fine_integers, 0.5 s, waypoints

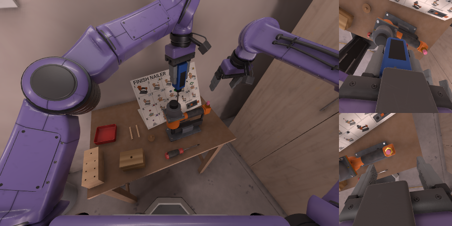R 554 -228 312, 25 5 -97, 19 -98 0, 84. L 542 -37 359, -1 -1 -100, 59 -81 1, 46. Base. Head 0 49. Camera 129 0 623, 66 0 -76, 0 -100 0
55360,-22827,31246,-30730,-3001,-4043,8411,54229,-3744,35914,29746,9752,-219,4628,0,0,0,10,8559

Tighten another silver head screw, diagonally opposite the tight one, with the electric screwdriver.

55298,-22763,31262,-30732,-3002,-4048,8411,54177,-3684,34996,29739,9752,-224,3646,0,0,0,6,8559
